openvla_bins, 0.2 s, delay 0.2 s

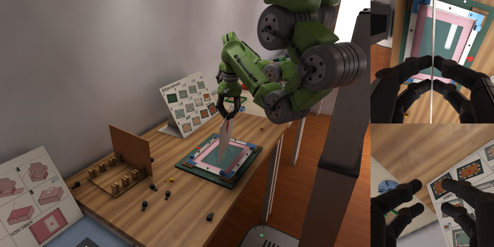R 236 -228 1422, 0 81 58, -95 19 -27, 24, tips 18 -20 147, 18 20 147, -18 20 146, -18 -20 146. L 177 -35 1011, 1 89 45, -93 -16 34, 0, tips 18 6 146, 18 -6 146, -18 -6 146, -18 6 146. Base. Camera 668, -3 -90 -44

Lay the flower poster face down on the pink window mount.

128 128 128 128 128 128 49 128 128 128 128 128 128 128 128 128 128 128 128 136 131 130 129 137 129 0 128 128 128 128 128 128 128 128 128 128 128 128 128 128 128
